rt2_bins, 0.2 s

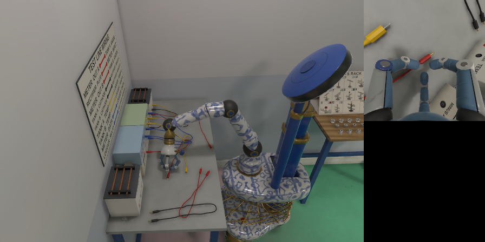R 556 152 31, 7 52 -85, 91 31 26, 23, tips 0 -20 133, 17 10 133, -17 10 133. Base. Camera 459 1096 1134, 1 -78 -63, -100 1 -3

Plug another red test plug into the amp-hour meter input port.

0 127 122 135 128 128 128 213 128 128 128 128 128 128 128 128 128 128 128 128
